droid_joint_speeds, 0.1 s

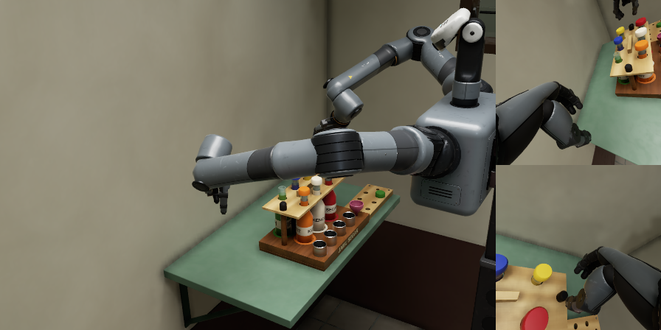R joints 106 63 -99 116 -111 79 -75, 510 -116 237, 2 -2 -100, 89 -46 2, 47, tips 17 15 124, 26 78 125, 6 78 125, -13 40 66. L joints 104 101 -123 91 -36 46 117, 550 379 267, 0 0 -100, -72 69 0, 45, tips 17 -16 124, 26 -78 125, 6 -77 124, -13 -40 66. Torso joints 708. Base. Camera -300 1356 960, 56 -72 -41, -81 -59 -5

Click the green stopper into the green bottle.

[-0.20, 0.86, -0.16, 0.13, -0.24, -0.82, -1.07, 0.51, 0.000, 0.000, 0.000, 0.000, 0.000, 0.000, 0.000, 0.000, 0.000, 0.000, 0.000, 0.000, 0.00, 0.01, 0.00, 0.00, 0.00, 0.00, 0.00, 0.53, 0.000, 0.000, 0.000, 0.000, 0.000, 0.000, 0.000, 0.000, 0.000, 0.000, 0.000, 0.000, 0.000, 0.000, 0.000, 0.00]
